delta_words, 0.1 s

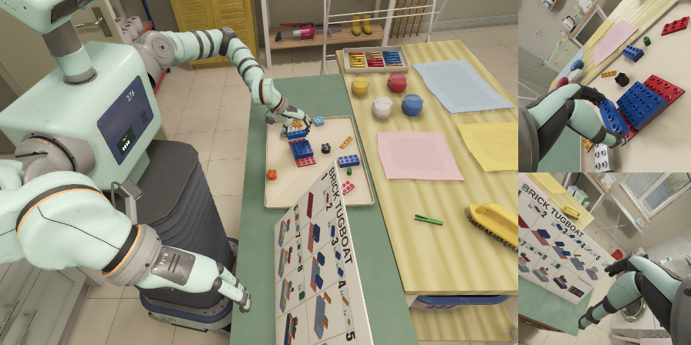R -111 396 149, -1 100 0, 98 1 -22, 81, tips 13 -10 103, 18 89 104, 3 90 105. L 54 689 798, 0 100 0, -99 0 -17, 58, tips 13 -2 105, 20 -73 105, 6 -73 105. Base. Camera 748, -8 74 67, 99 11 0

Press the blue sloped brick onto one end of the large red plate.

R right 0 L down 4 tipaway 0 close 15t501482500i499509500m500509499 B500500500
